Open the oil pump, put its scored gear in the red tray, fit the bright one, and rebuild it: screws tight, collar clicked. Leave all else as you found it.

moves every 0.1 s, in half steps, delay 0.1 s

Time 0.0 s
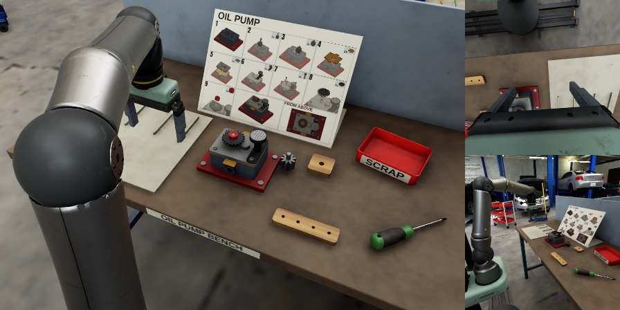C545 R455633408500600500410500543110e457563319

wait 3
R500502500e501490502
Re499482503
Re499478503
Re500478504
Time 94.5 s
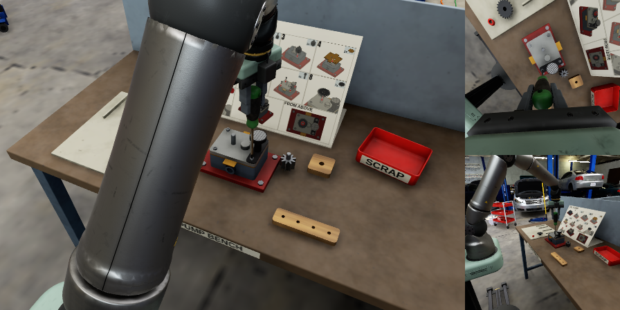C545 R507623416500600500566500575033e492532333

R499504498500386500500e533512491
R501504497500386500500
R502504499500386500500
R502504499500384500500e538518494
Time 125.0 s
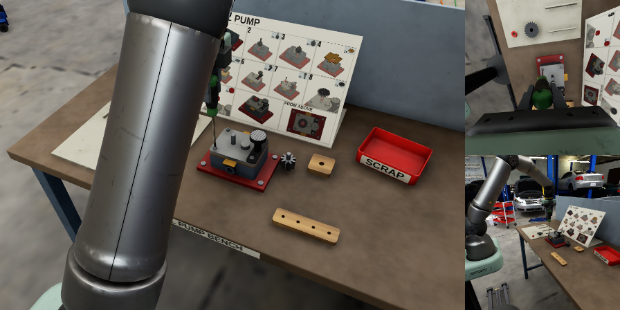C545 R484623427500600500556500583032e485534342

R500506500500564500500
R500512500500522500500
R500510500
hold
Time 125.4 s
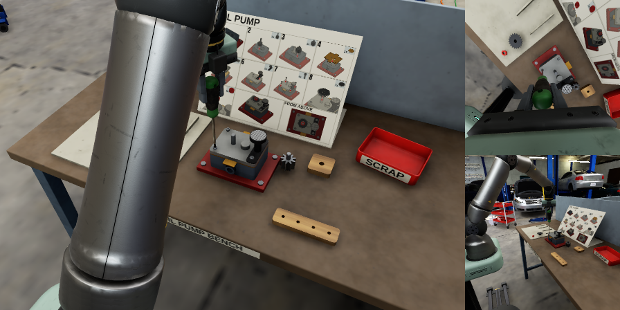C545 R484624427500600500583500555032e482533342

hold
R500504500500452500500
R499504498500404500500
R499504498500388500500
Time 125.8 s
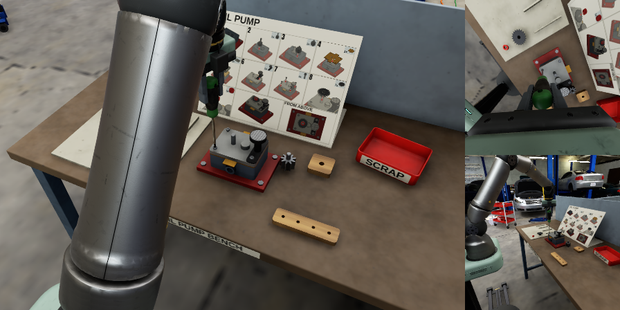C545 R484624427500600500568500574033e483533342

R499504498500386500500e533512498
R501504497500386500500
R502504499500386500500
R502504499500386500500e536514499
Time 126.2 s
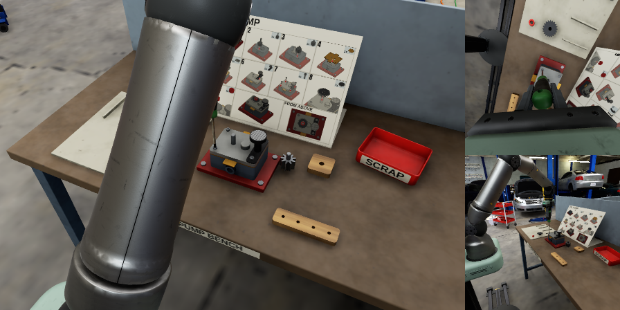C545 R484624426500600500489500599033e489535341

R502504499500384500500
R504504499500384500500
R502504499500386500500e540520499
R504504499500386500500
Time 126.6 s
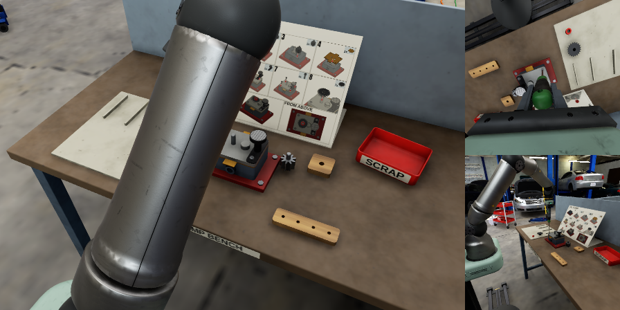C545 R484624426500600500418500557033e496538341

R504504499500386500500
R502504499500386500500e541528501
R503504501500386500500
R504504500501386502500
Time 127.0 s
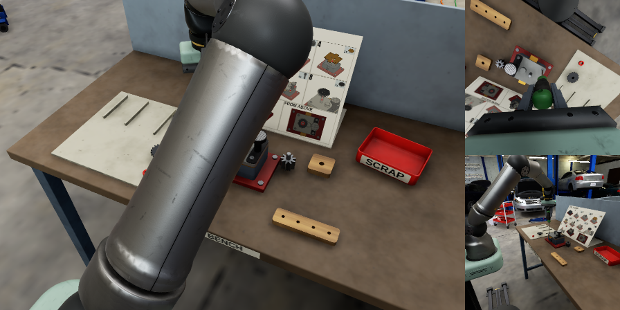C545 R485624426501600500403500475033e504543341

R503504501501386502500e542534503
R503504501500384500500
R503504501500386500500e539538506
R503504501500386500500
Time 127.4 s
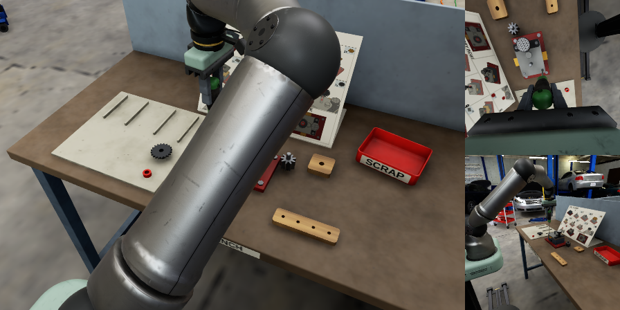C545 R485624426500600500456500410033e512550342

R501504502500384500500
R501504502500386500500e531542507
R501502502501394502500
R503496501501432502500
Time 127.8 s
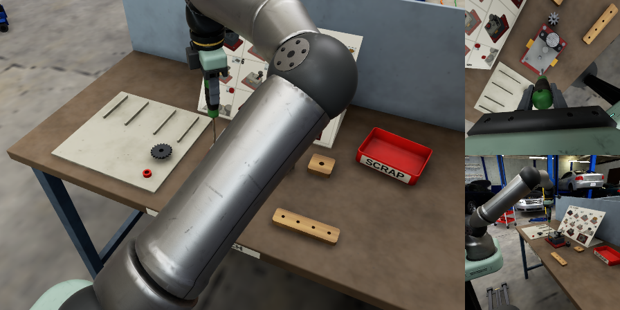C545 R485624426501600500537500407033e519557343

R502488499501482502500
R500488500500544500500
R500494500500590500500e480470493
R499498498500608500500
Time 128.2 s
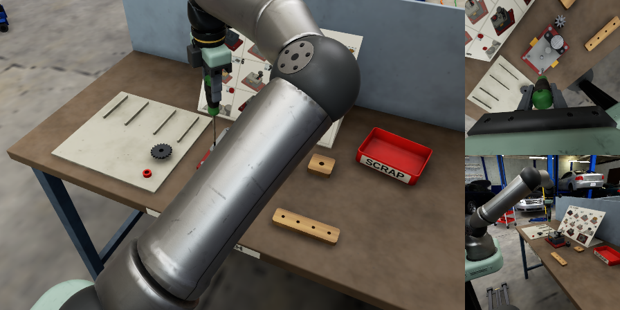C545 R485623427500600500532500405032e520558343

R501500497500612500500e473466491
R499500498500612500500
R499500498500610500500
R499498498500612500500e468468495
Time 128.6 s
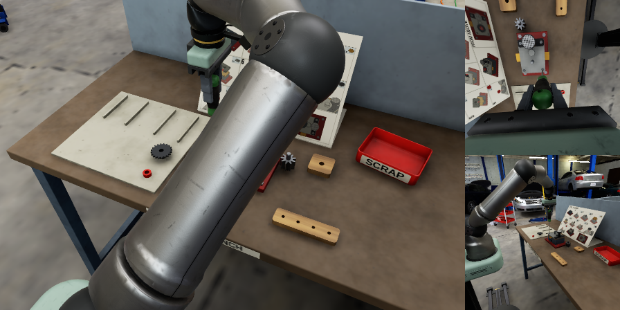C545 R485623426500600500450500413032e514551341

R499498498500612500500
R497500499498612501500
R497500499498612501500e465474499
R498500501500612500500
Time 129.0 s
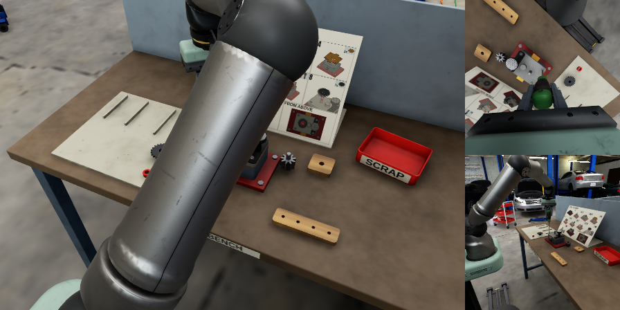C545 R485623426500600500402500480032e506543340

R500500500500612500500
R498498501500612500500e465480499
R499498503500612500500
R499500503500612500500
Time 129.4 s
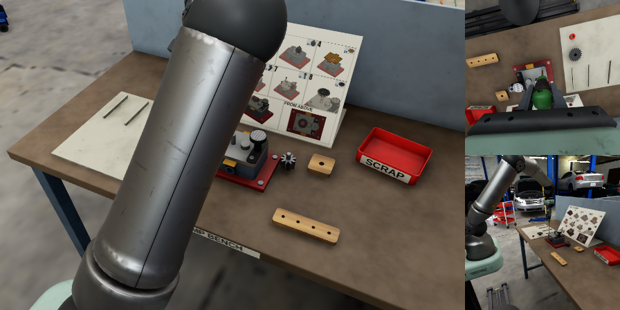C545 R484623426500600500421500562032e498538340

R498500501500610500500e468486502
R498500501500612500500
R501500502500612500500e471490503
R499498503500612500500
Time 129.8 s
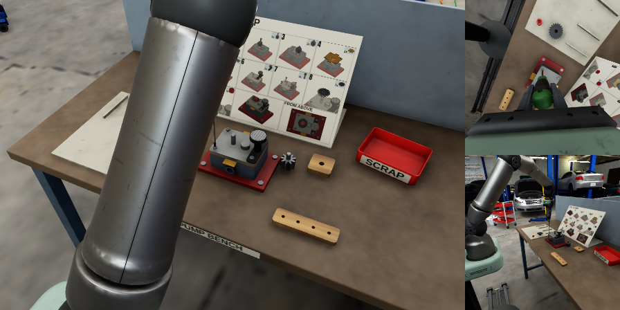C545 R484623426499600500495500600032e490535341

R501500502500612500500
R501500502499612498500e475494503
R501500502499604498500
R502508499500564500500
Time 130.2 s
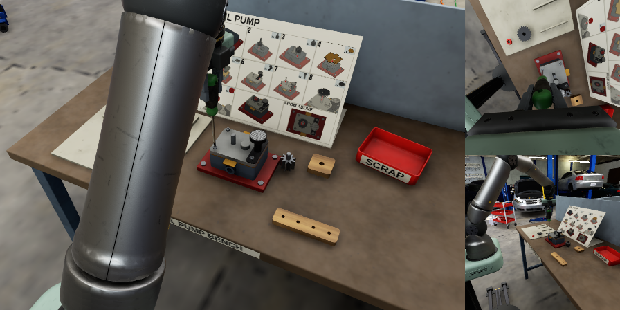C545 R484623427500600500571500570032e484533342

R500512500500522500500
R500508500
R500504500500500500500
hold
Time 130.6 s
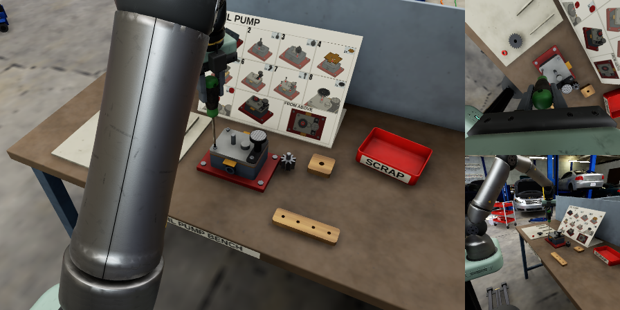C545 R484624427500600500583500555032e482533342

hold
R500504500500452500500
R499504498500404500500
R501504497500386500500e533508496
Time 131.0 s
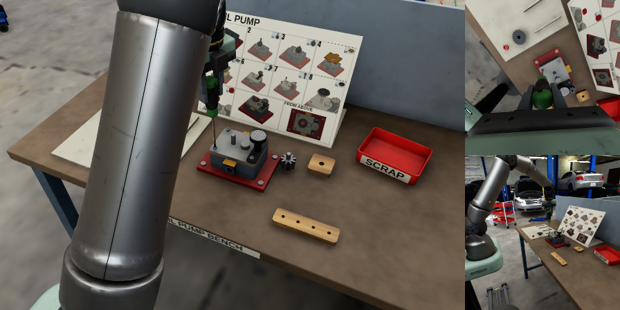C545 R484624427500600500568500574033e483533342

R501504497500386500500
R502504499500386500500
R502504499500386500500e534514499
R502504499500386500500
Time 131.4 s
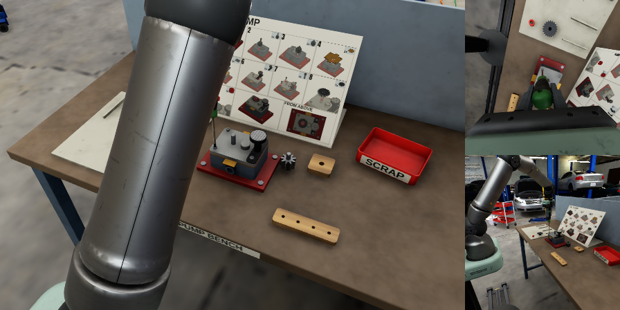C545 R484624426500600500489500599033e489535341

R502504499500386500500
R502504499500384500500e538518498
R502504499500384500500
R504504499500386500500e542522498
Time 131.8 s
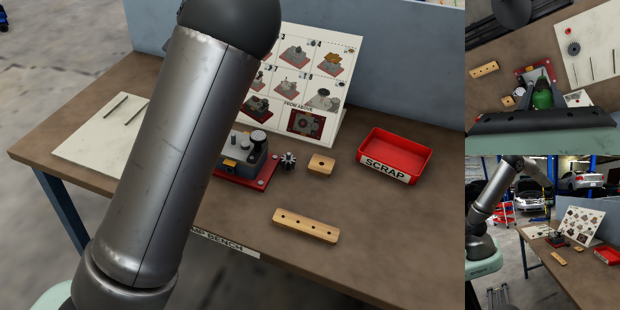C545 R484624426500600500418500557033e496538341

R504504499500386500500
R504504500500384500500
R503504501500384500500e542530503
R503504501500386500500
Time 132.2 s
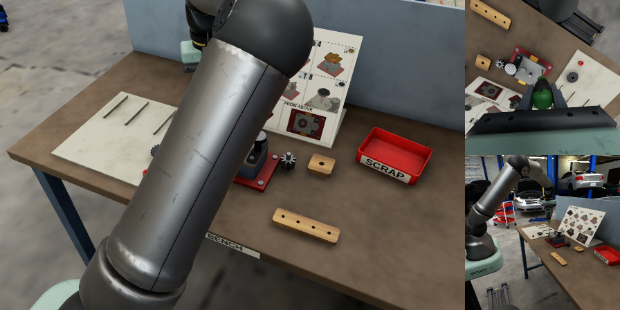C545 R485624426500600500403500475033e504543341

R504504500501386502500
R503504501500386500500e540538504
R501504502500386500500
R503504501500386500500
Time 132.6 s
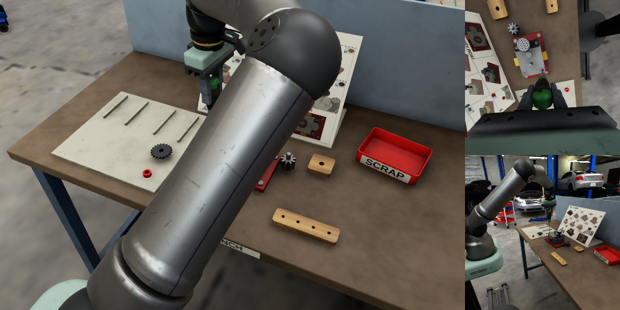C545 R485624426501600500455500411033e513550342

R503504501501386502500e535540506
R501504502501386502500
R501502502500392500500
R501496502500432500500e517524504
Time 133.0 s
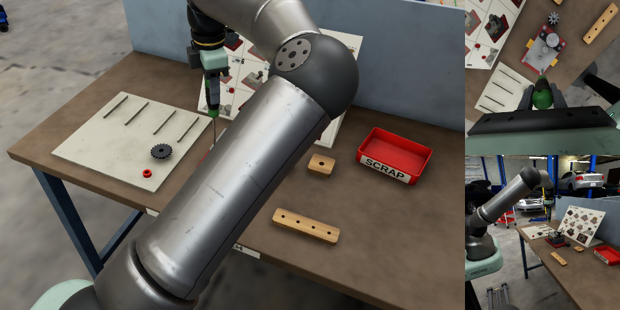C545 R485624426500600500538500407033e519557343

R502488499500484500500
R502488499501542502500
R499494498500588500500e482470492
R500498500500608500500
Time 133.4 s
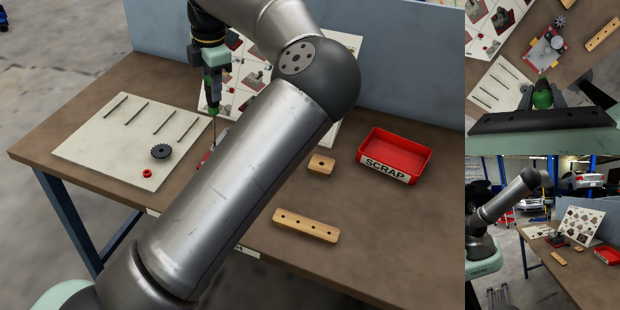C545 R485622426500600500533500406032e520558343

R499500498500612500500
R499500496500612500500e471466492
R499500498500612500500
R500500500500612500500
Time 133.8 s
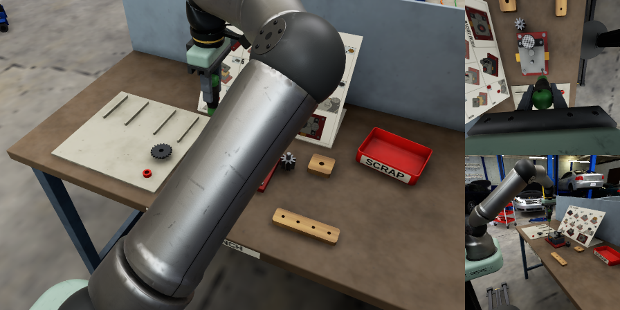C545 R485623426500600500451500413032e514551341

R499498498500612500500e465470494
R497498499500612500500
R500500500500612500500
R496498501500612500500e465476499
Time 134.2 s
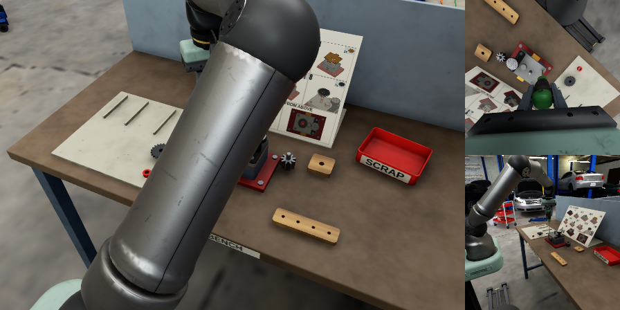C545 R485623426500600500402500481032e506544340

R498500501500612500500
R500500500500612500500
R498498501500612500500e466482501
R498498501500612500500
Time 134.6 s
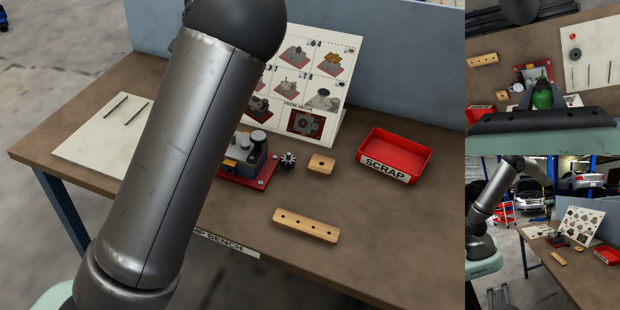C545 R484622426500600500428500570032e496538340

R501500502500612500500
R499500503500612500500e470488501
R499500503500612500500
R501500502500610500500
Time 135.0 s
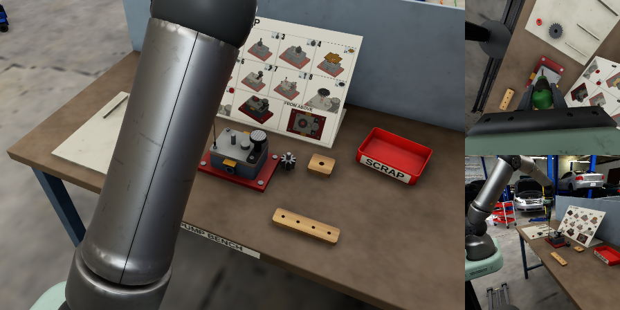C545 R484623426500600500495500600032e490535341

R500500500502612499500e473490502
R500500500502612499500
R503500501500604500500
R501506502500564500500
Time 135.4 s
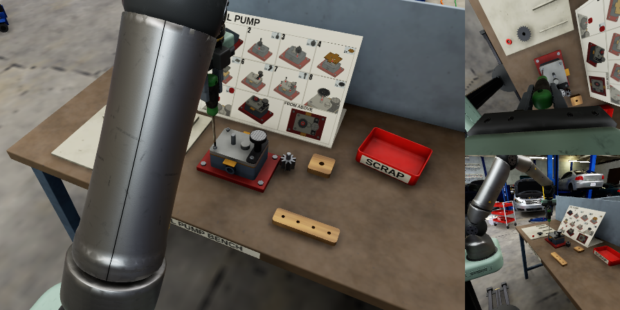C545 R485623427500600500571500570032e484533341

R500512500500522500500
R502510499
hold
R500504500
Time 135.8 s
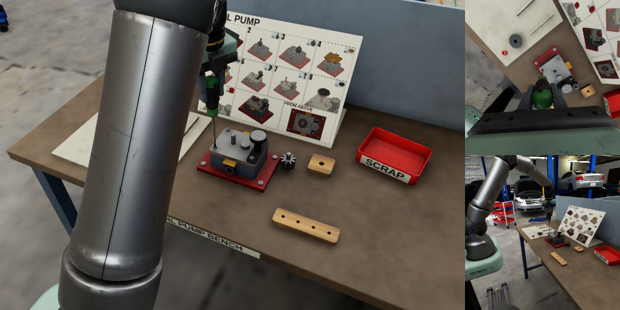C545 R485624427500600500583500555032e482533342

hold
R500504500500492500500
R500504500500452500500
R499504498500410500500e527508498
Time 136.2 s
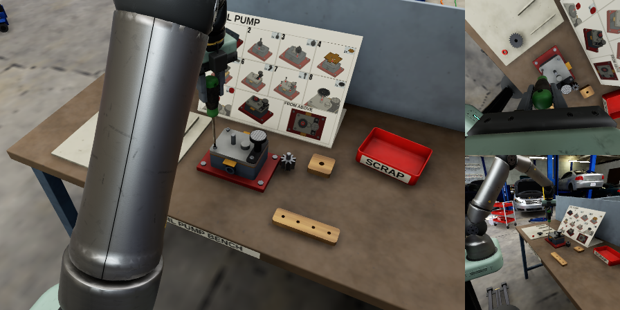C545 R484624427500600500579500561032e482533342

R499504498500390500500
R501504497500386500500
R501504497500384500500e533512498
R501504497500384500500
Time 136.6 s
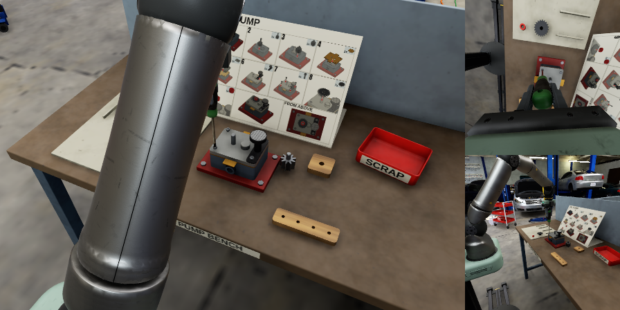C545 R484624426500600500511500599033e487534341

R502504499500386500500
R502504499500386500500e539516500
R502504499500386500500
R504504499500386500500
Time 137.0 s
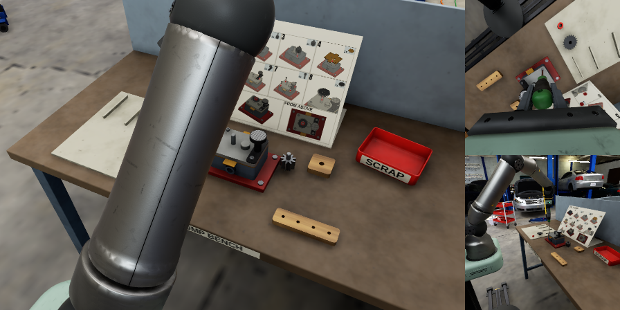C545 R484624426500600500432500573033e495537341

R502504499500384500500e540524499
R502504499500384500500
R504504499500386500500e543528500
R503504501500386500500
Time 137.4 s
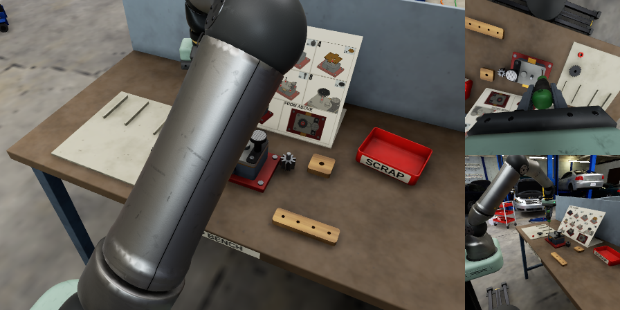C545 R485624426500600500400500496033e503542341

R503504501500386500500
R503504501500386500500e540534504
R503504501501384502500
R503504503501384502500
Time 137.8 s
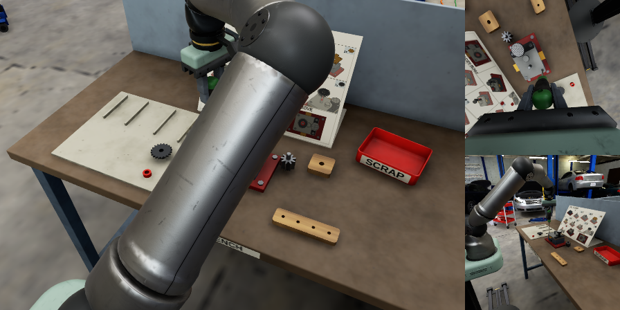C545 R485624426501600500437500422033e511548341

R501504502500386500500e535540508
R501504502500386500500
R503504501501386502500
R501502502501394502500e528538506
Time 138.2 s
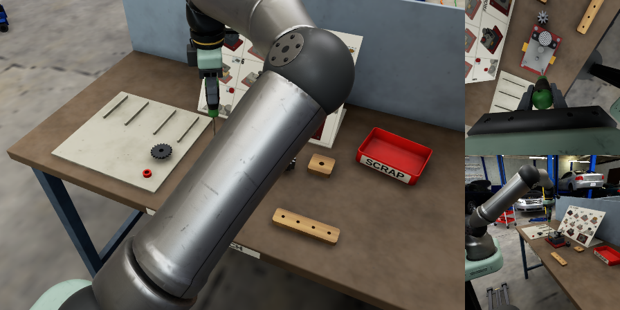C545 R485624426500600500518500402033e518556343

R501496502500432500500
R501488502500482500500
R501488497501542502500
R501494497500590500500e483470490
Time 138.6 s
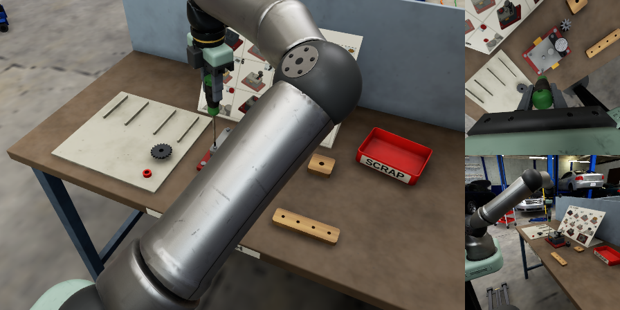C545 R485622427500600500549500413032e521560344

R502498499500608500500
R499500498500610500500
R499500496500612500500e469466493
R499498498500612500500
